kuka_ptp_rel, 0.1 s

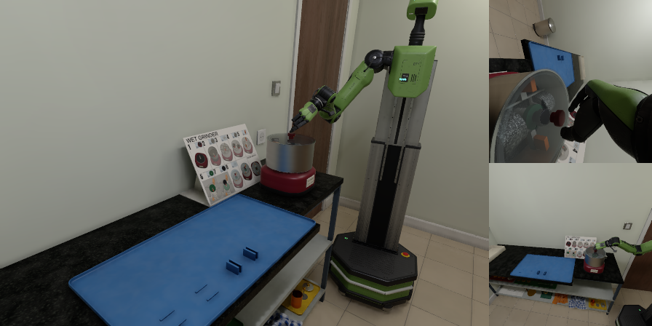R joints 17 30 105 -75 -22, 570 -419 286, 14 -68 -72, 98 18 2, 22, tips 15 21 124, 16 71 125, 7 45 63, -10 43 56. Torso joints 865. Base. Camera 1826 -1 569, -84 -44 -33, -47 88 3

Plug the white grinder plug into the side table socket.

PTP_REL {A1 -1.22, A2 1.79, A3 2.27, A4 -0.31, A5 1.23}
GRIP(32.7)
SET_thumb({thumb_x -0.2, thumb_y -7.7, thumb_z -0.1})
SET_index({index_x -0.5, index_y 8.4, index_z 0.0})
SET_middle({middle_x 0.0, middle_y -1.0, middle_z 3.2})
SET_ring({ring_x 0.0, ring_y 1.0, ring_z 1.0})
